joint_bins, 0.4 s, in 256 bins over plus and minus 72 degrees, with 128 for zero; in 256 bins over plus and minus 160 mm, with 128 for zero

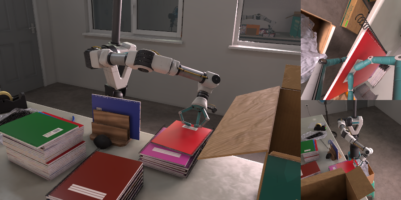R joints 106 -1 -121 53 -97 98 -50, 688 -101 832, 14 -66 -74, 14 -73 67, 19, tips 0 -15 199, 14 8 146, -14 7 146. Torso joints 254. Base. Camera 1313 -1099 1464, -62 69 -36, 74 67 1

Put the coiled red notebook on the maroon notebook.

128 128 128 128 128 128 128 23 128 152 119 128 128 128 128 128 128 128 128 128 128
